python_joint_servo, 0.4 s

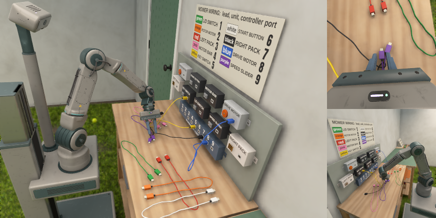R joints -47 21 -30 116 -26 56 125, 476 47 864, 7 -53 -85, -100 -3 -6, 27. Torso joints 374. Base. Camera 198 -908 1562, 29 83 -48, 95 -29 7
arm.servo_j([-0.824, 0.371, -0.516, 2.019, -0.455, 0.971, 2.181])
arm.gripper.move(0.027)
torso.move(0.374)
base.move(0.000, 0.000, 0.000)

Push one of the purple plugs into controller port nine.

arm.servo_j([-0.812, 0.395, -0.511, 2.039, -0.448, 0.910, 2.188])
